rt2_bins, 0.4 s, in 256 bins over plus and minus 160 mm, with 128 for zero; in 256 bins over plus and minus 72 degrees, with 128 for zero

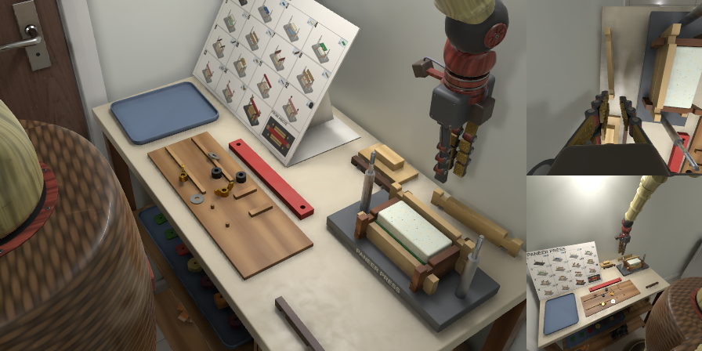R 739 31 108, 12 3 -99, -96 -25 -12, 21. Camera 140 -510 732, 32 69 -66, 91 -42 0

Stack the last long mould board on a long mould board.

0 133 133 111 128 128 128 214
